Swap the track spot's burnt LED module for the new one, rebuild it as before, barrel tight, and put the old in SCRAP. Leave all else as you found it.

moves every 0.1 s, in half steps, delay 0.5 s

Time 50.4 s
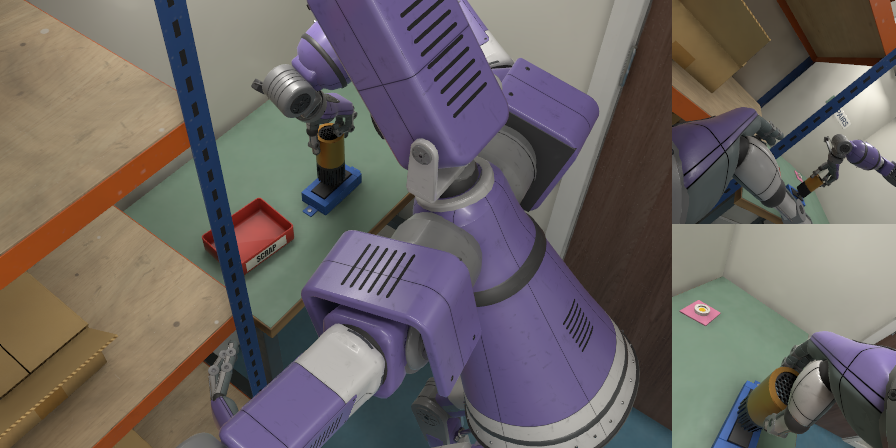C550 R491753515500600500569500572055t515510625i524579626m506581625r490540566e535678525 L470734380547503588588508453096t515512623i521394624m504394625r487393622e467667309

R500500500500434500500r500500497
R500500500500408500500t497531493m500485496r500500497e549486513
R500500500500392500500
R500500498500388500500t495531493r500501497e596514521
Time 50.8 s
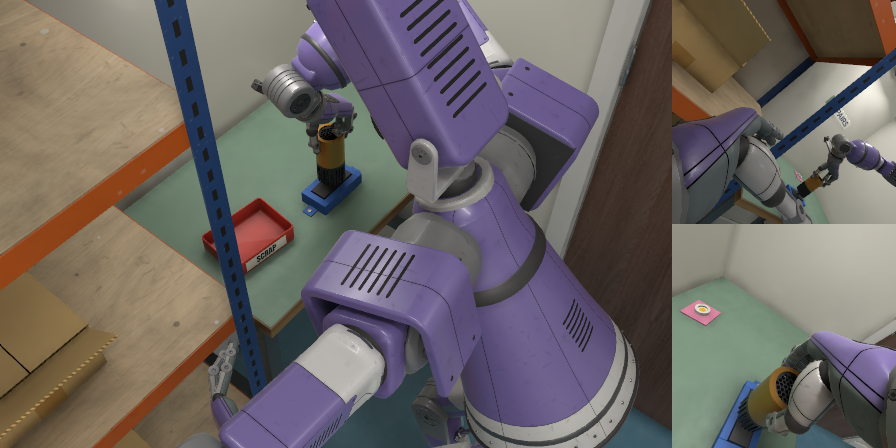C550 R491753515500600500569500573050t515513624i523578625m506579625r490540563e535678525 L470734380547503588588508453096t515512623i521394624m504394625r487393622e467667309

R500500498500390500500e620540519 Le500500500
R502500500500390500500
R502500501500392500500i499484497r500501499e637546496
R502500501500390500500
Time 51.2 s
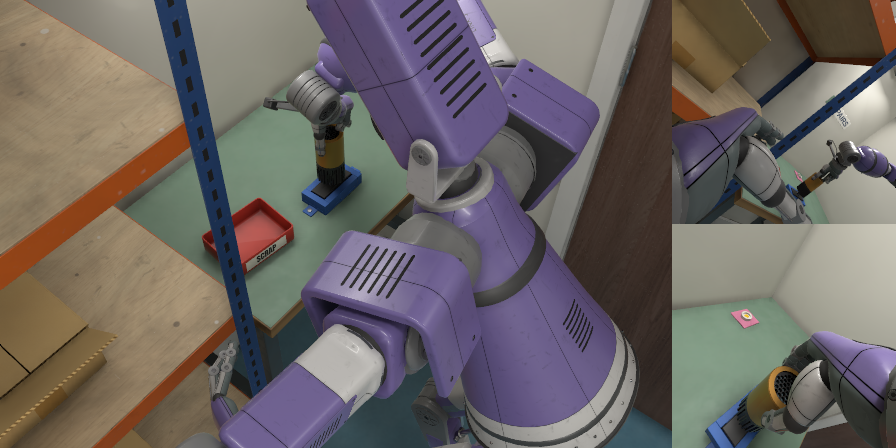C550 R491753515500600500522500597050t518513624i523578625m506578625r490540559e541676527 L470734380547503588588508453096t515512623i521394624m504394625r487393622e467667310

R502500501498398500500
R502500501498406500500
R503500503498412500500
R501500504498416500500
